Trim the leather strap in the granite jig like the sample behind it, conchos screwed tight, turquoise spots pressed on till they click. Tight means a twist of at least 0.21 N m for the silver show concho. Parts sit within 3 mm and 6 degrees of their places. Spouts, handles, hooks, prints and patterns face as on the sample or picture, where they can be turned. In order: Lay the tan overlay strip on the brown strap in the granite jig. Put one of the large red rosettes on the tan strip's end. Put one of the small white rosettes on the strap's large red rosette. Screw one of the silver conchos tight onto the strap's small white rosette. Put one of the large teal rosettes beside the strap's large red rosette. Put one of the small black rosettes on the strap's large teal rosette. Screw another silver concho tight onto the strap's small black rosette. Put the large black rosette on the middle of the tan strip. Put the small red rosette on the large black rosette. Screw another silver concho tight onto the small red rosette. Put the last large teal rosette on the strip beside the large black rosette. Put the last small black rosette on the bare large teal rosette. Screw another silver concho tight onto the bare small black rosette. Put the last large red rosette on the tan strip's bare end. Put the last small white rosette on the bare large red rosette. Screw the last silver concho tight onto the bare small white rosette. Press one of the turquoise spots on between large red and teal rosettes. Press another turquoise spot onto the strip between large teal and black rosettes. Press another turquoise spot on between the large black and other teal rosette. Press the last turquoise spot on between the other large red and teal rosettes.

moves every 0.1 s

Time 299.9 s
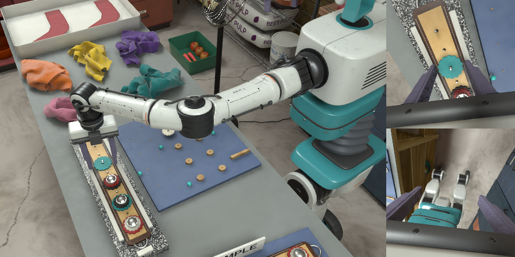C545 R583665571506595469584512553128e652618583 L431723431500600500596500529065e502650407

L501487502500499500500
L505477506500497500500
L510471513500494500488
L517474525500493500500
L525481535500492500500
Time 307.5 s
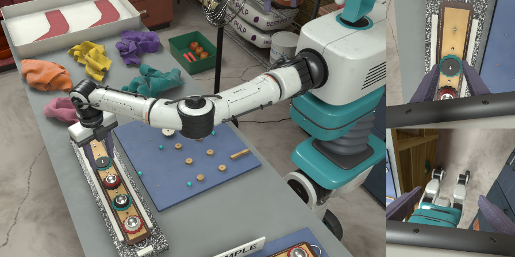C545 R583665571506595469584512553128e652618583 L431720432500600500573500569052e502649407

L508477506500496500500
L516472512500493500489
L527477519500491500500e510491486
L537485526500490499500
L543493530500489499500
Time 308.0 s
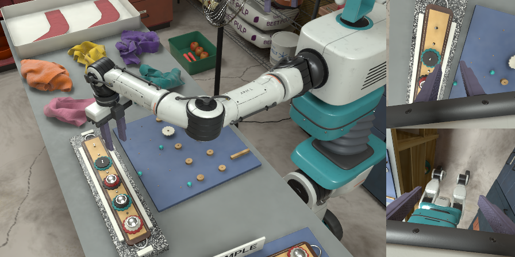C545 R583665571506595469584512553128e652618583 L445708442499600499562501579041e507645401

L544498532501489499500
L544500532501489499500
L544500531501490499500
L544500532501490499500
L544501532501489499500
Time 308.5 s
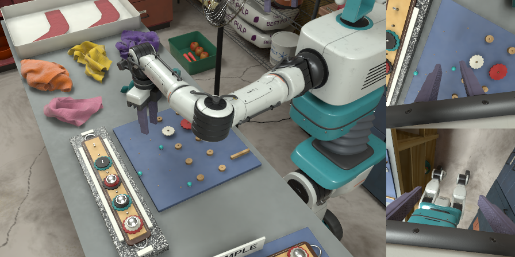C545 R583665571506595469584512553128e652618583 L468708459499600500544501590041e511641396

L544501532501489499500
L544501532500489499500
L544500532500489499500
L544501532501490499500
L544501532501490499500
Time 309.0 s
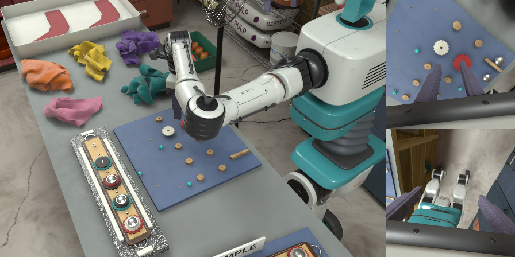C545 R583665571506595469584512553128e652618583 L492708476499600500526501597041e506644401

L543502532501489499500
L542506531500489499500
L541511530500489499500
L536518526501490499500e485523533
L529523521501491499500e490518527
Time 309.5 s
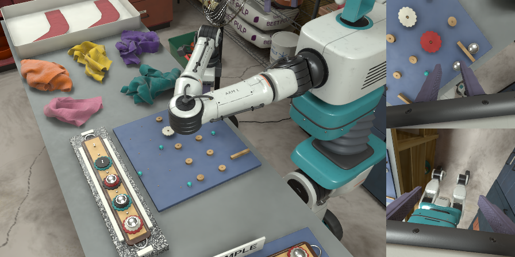C545 R583665571506595469584512553128e652618583 L514714491499600500506500600041e496657418

L519523513501494499500e495512516
L509520506500496499500
L503514502
L501509501
L500504500
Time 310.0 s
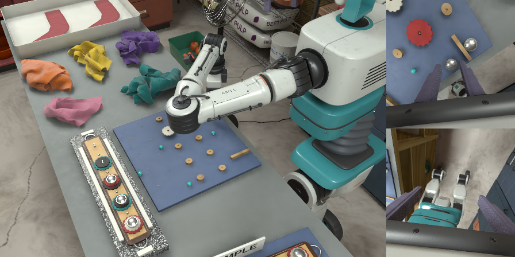C545 R583665571506595469584512553128e652618583 L517723494500600500501500600041e494662423

hold
hold
hold
L501504500
L501508501
L501510501
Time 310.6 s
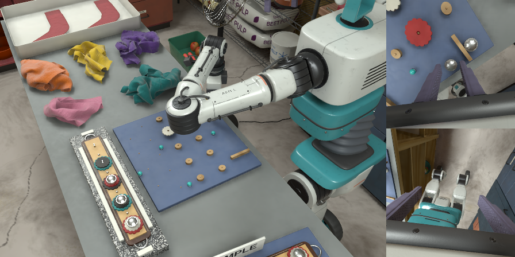C545 R583665571506595469584512553128e652618583 L518724494500600500501500600041e494662423

L500510500
L500508500
L500506500
hold
hold
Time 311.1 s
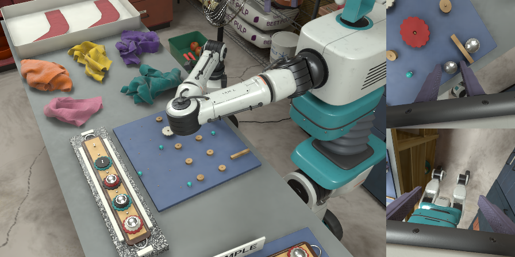C545 R583665571506595469584512553128e652618583 L518728494500600500501500600041e495663423

L500500500501500500460
hold
hold
hold
hold
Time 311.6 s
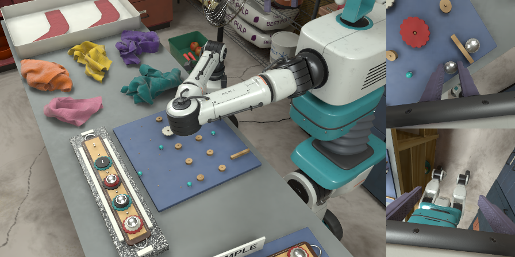C545 R583665571506595469584512553128e652618583 L518728494500600501501499600029e495663422

hold
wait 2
L500493500
L500485499500499500500
L497474498500494500500
L492466494499488500500
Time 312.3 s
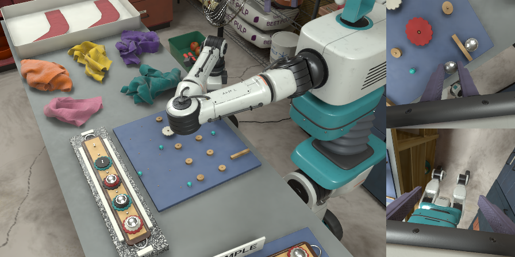C545 R583665571506595469584512553128e652618583 L517722494500600501497499600029e495661422

L481464486499485500500
L470469478500483500500
L462480473500482500500
L458491470499482500500
L457498469499483500500
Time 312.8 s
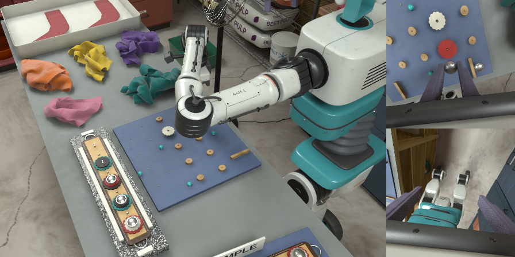C545 R583665571506595469584512553128e652618583 L501708482501600500466500594029e501649407

L456500468500483501500
L456500468500482501500
L456500468500482501500e513489487
L456500469499483501500e509496490
L456500469500483501500
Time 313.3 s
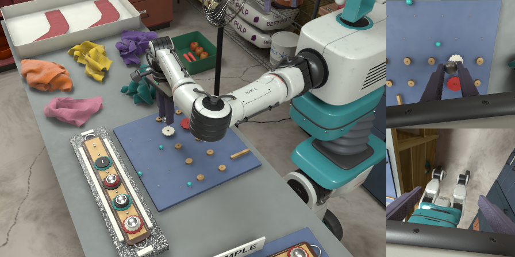C545 R583665571506595469584512553128e652618583 L477708465501600500437500578029e510641397

L456500469500482501500
L457500468499482501500
L457500469499483501500
L456500469499483500500
L456501469499482500500
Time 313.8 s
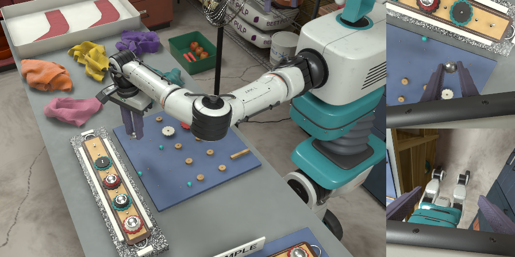C545 R583665571506595469584512553128e652618583 L453708447501600500415501553029e509642398

L456503470500482501500
L460506472500484501500
L465508476499486501500
L474511483499490501500
L484512490499495501500
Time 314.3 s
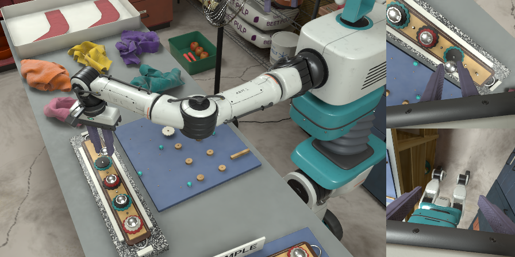C545 R583665571506595469584512553128e652618583 L433712433501600501404501527029e503648405

L492510495
L497507499
L499504501
hold
hold
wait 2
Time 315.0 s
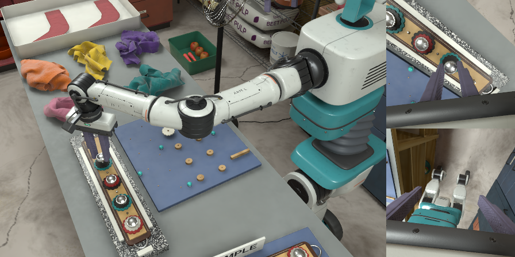C545 R583665571506595469584512553128e652618583 L431715432500600500403500526029e502649407

L500504500
L500509500
L500510500
L500507500
L500503500
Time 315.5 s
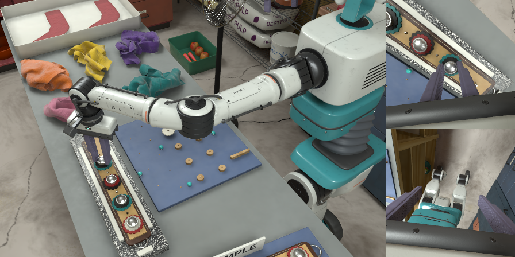C545 R583665571506595469584512553128e652618583 L431719432500600500403500526029e502649407

hold
hold
L500501500500521500500
L500501500500542500500
L500501500500550500500
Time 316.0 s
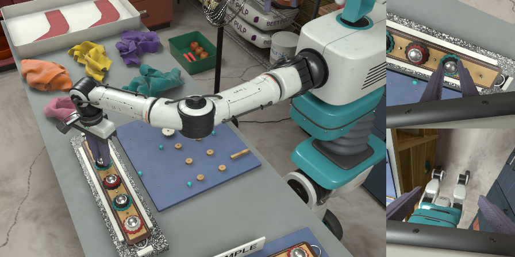C545 R583665571506595469584512553128e652618583 L431719432500600500421500562029e502649406

L500501500500551500500
L500501500500551500500
L500501500500551500500
L500501500500551500500
L500501500500551500500
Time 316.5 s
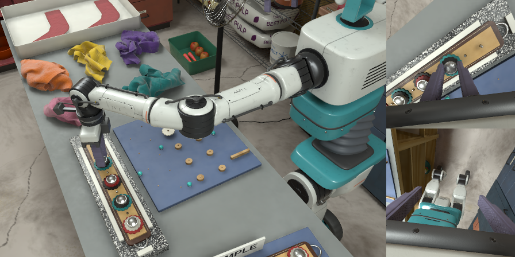C545 R583665571506595469584512553128e652618583 L431719432500600500506500600029e502649406

L500501500500551500500
L500501500500551500500
L500501500499551500500
L500501500499551500500
L500501500500551500500
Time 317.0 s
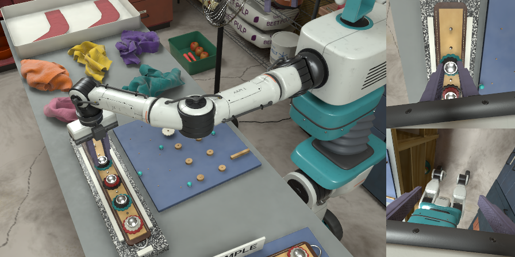C545 R583665571506595469584512553128e652618583 L431719432500600500585500552029e502649406

L500501500500551500500
L500501500499551500500
L500501500499551500500
L500501500500551500500
L500501500500551500500
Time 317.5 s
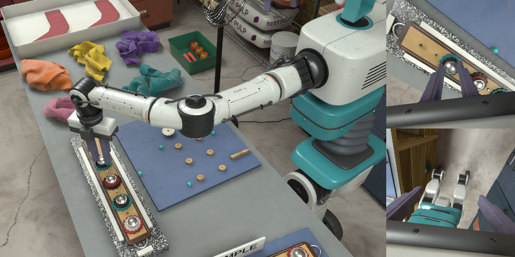C545 R583665571506595469584512553128e652618583 L431719432500600500592500460029e502649407

L500501500500551500500
L500501500500551500500
L499501500500551500500
L499501500500551500500
L499501500500551500500
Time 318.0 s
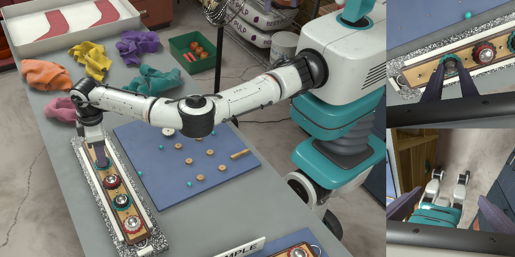C545 R583665571506595469584512553128e652618583 L431719432500600500520500402029e502649407

L499501500500547500500
L499501500500529500500
L499501500500510500500
hold
L499501500500500500500
hold
L499502500500500500510
L499502500500500500508
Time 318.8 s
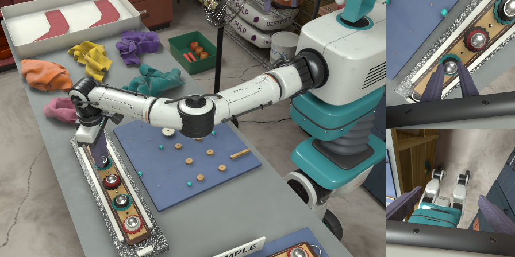C545 R583665571506595469584512553128e652618583 L431719432500600500484500401029e502649407

hold
hold
L500501500
hold
L500499500500496500500
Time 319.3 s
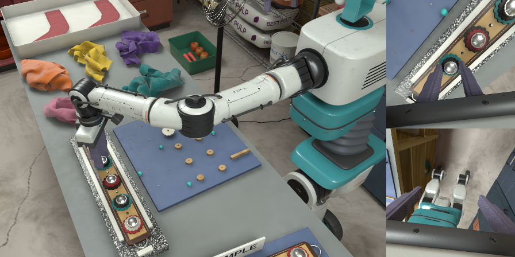C545 R583665571506595469584512553128e652618583 L431719432500600500484500401037e502649407

L500500500500477500500
L500500500500456500500
L500500500500447500500
L500500500500445500500
L500500500500445500500
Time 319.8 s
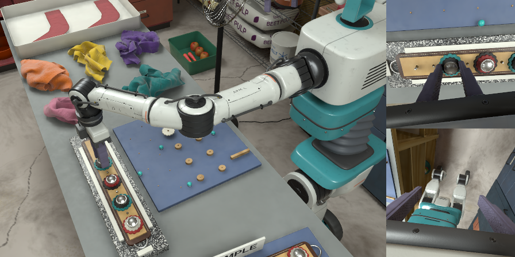C545 R583665571506595469584512553128e652618583 L431719432500600500564500423037e502649407

L500500500500445500500
L500500500500445500500
L500500500500445500500
L500500500500445500500
L500499500500445500500
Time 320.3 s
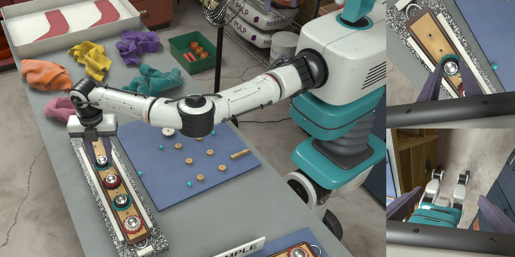C545 R583665571506595469584512553128e652618583 L431719432500600500599500516037e502648407

L500499500500445500500
L500500500500445500500e500503499
L500500500500445500500
L500500500500445500500
L500500500500445500500
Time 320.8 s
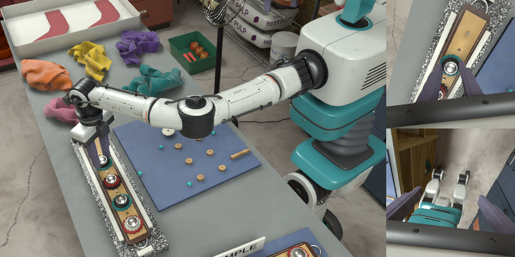C545 R583665571506595469584512553128e652618583 L431719432500600500536500593037e502649407

L500500500500445500500
L500500500501445500500
L500500500501446500500
L500500500500446500500
L500500500500445500500
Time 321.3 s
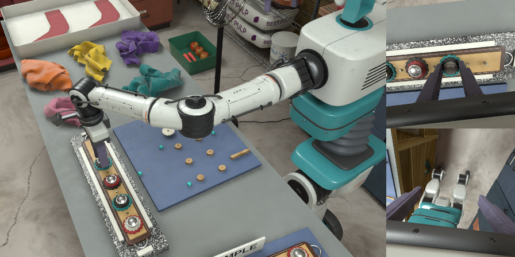C545 R583665571506595469584512553128e652618583 L431719432500600500439500579037e502649407

L500500500500445500500
L500500500500445500500
L500500500500445500500
L500500500500445500500
L500500500500445500500
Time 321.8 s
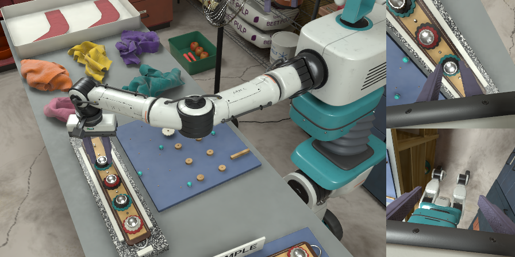C545 R583665571506595469584512553128e652618583 L431719432500600500401500488037e502649407

L500500500500445501500
L500500500500445501500
L500500500501449500500
L500500500501468500500
L500500500
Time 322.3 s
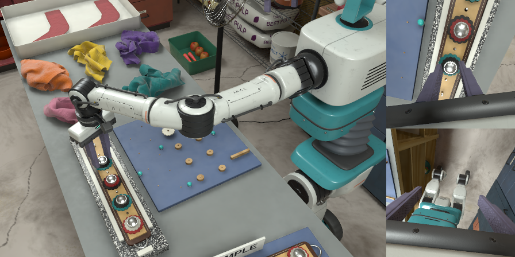C545 R583665571506595469584512553128e652618583 L431719432500600501440501420037e502649407

hold
L500499500500500500463
hold
L500500500
hold
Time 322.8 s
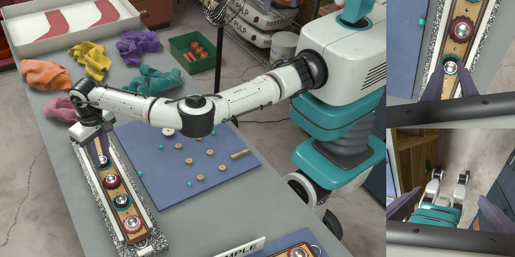C545 R583665571506595469584512553128e652618583 L431719432500600501440501420029e502649407

hold
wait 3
L500501500499523500500
L500501500499546500500
L500501500500554500500
L500501500500555500500
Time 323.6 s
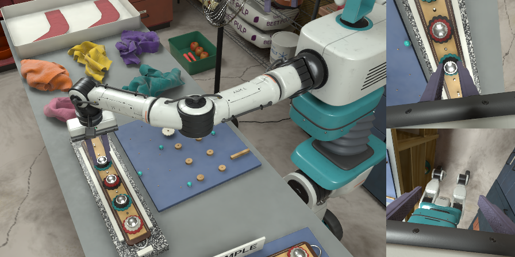C545 R583665571506595469584512553128e652618583 L431719432500600500404500472029e502649407

L500501500500555500500
L500501500500555500500
L500501500500555500500
L500501500500555500500
L500501500500555500500
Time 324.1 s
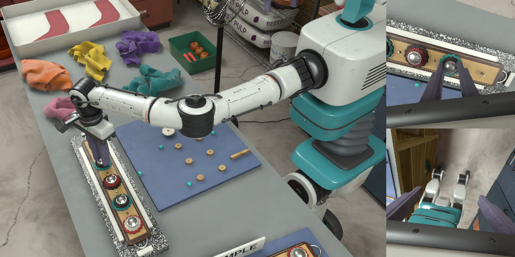C545 R583665571506595469584512553128e652618583 L431719432500600500427500568029e502649407

L500501500500555500500
L500501500500555500500
L500501500500555500500
L500501500500555500500
L500501500500555500500
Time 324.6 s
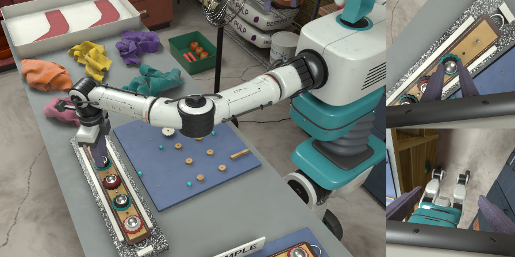C545 R583665571506595469584512553128e652618583 L431719432500600500522500598029e502649407

L500501500500555500500
L500501500500555500500
L500501500500555500500
L500501500500555500500
L500501500500555500500
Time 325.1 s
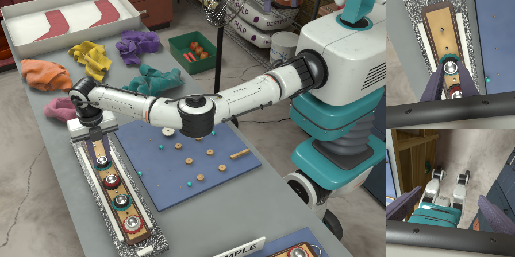C545 R583665571506595469584512553128e652618583 L431719432500600500595500531029e502648407

L500501500500555500500
L500501500500555500500
L500501500500555500500
L500501500500555500500
L500501500500555500500
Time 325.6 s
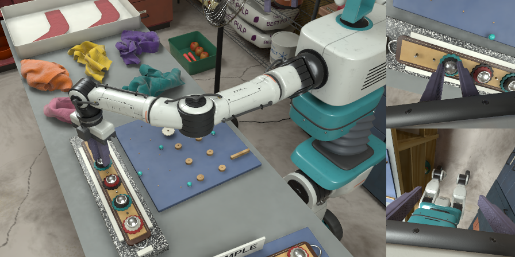C545 R583665571506595469584512553128e652618583 L431719432500600500575500434029e502648407

L500501500500555500500
L500501500500555500500
L500501500500555500500
L500501500500551500500
L500501500500532500500
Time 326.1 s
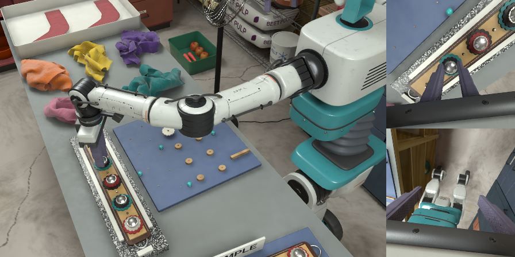C545 R583665571506595469584512553128e652618583 L431719432500600500488500401029e502649407

hold
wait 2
L500501500500500500510
L500501500500500500508
hold
hold
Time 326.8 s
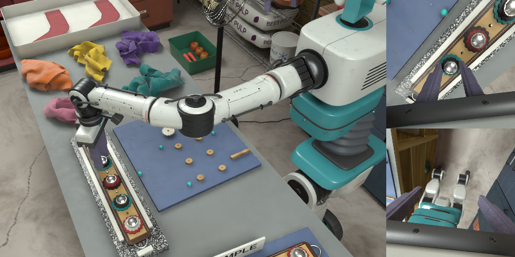C545 R583665571506595469584512553128e652618583 L431719432500600500484500401039e502649407

hold
hold
L500500500500487500500
L500500500500465500500
L500500500500451500500
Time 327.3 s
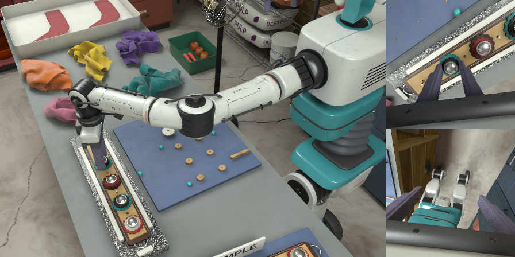C545 R583665571506595469584512553128e652618583 L431719432500600500518500402037e502649407

L500499500500446500500
L500500500500445500500
L500500500500445500500
L500500500500445500500
L500500500500445500500
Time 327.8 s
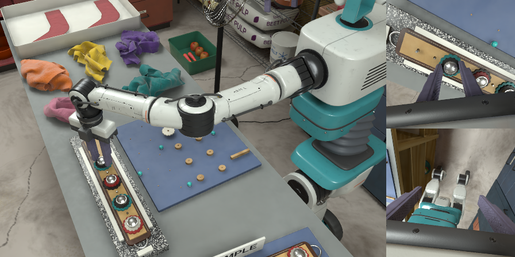C545 R583665571506595469584512553128e652618583 L431719432500600501594500465037e502648407

L500500500500445500500
L499500500500445500500
L499500500500445500500
L500500500500445500500
L501500500500445500500
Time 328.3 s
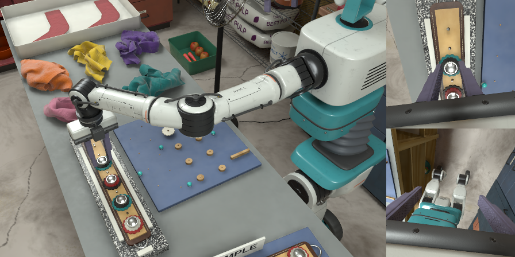C545 R583665571506595469584512553128e652618583 L431719432500600500578500563037e502648407

L500500500500445500500
L500500500500445500500
L500500500500445500500
L500500500500445500500
L500500500500445500500
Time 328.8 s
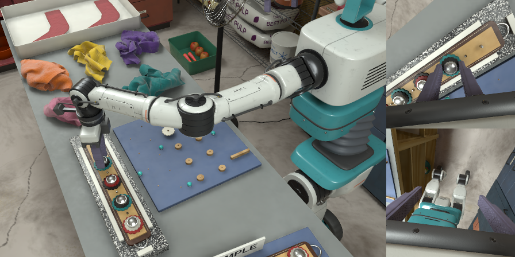C545 R583665571506595469584512553128e652618583 L431719432500600500485500599037e502648407

L500500500501445500500
L500500500501445500500
L500500500500445500500
L500500500500446500500
L500500500500446500500
